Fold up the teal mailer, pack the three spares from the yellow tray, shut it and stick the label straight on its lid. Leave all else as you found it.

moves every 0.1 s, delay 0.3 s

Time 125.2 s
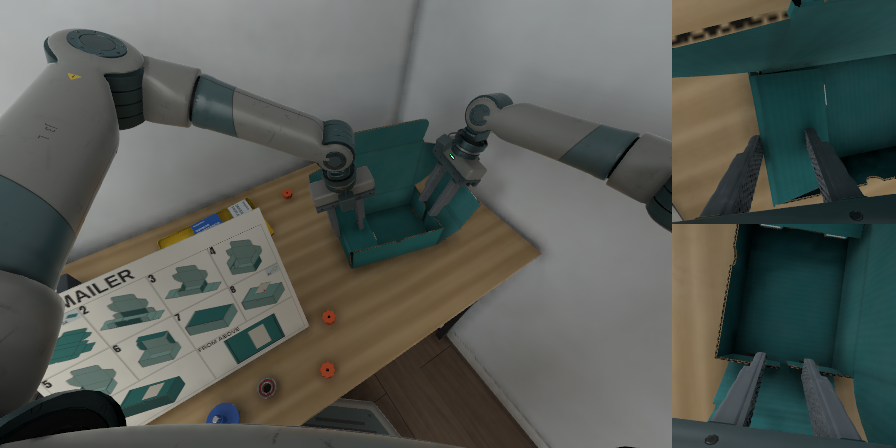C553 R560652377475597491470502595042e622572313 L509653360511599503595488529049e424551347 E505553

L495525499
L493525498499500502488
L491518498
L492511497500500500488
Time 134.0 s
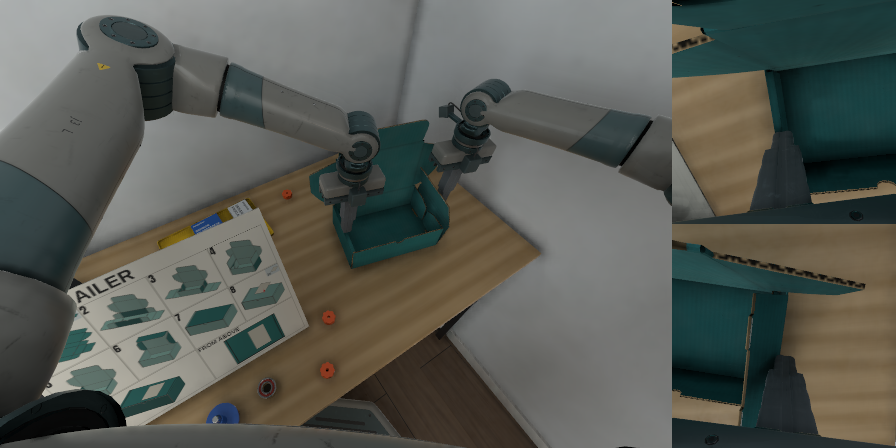C553 R566646377497600499596503529000e622565314 L506651359494600499595506529000e434548348 E505553

R491509497
R492510498
R494513498
R496517499
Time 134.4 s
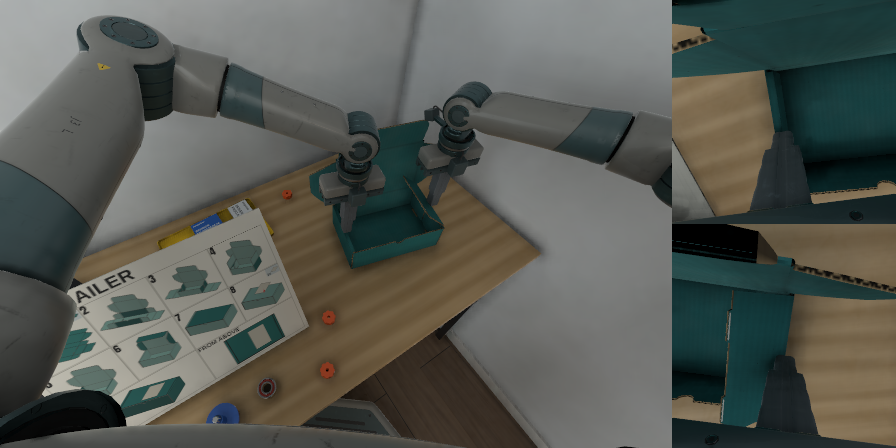C553 R561646376501600500596499529000e619565316 L506651359494600499595506529000e434548348 E505553

R496518499
R496521499
R497521499
R499516500
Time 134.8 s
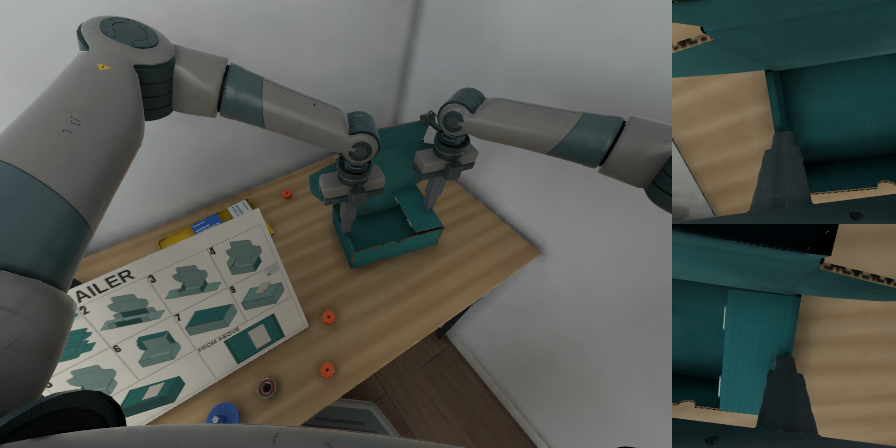C553 R560649376501600501596499529000e618567317 L506651359494600499595506530000e434548348 E505553

R498505499
R498496499
R502493501501500498500 L498511499
R506493502501500497540
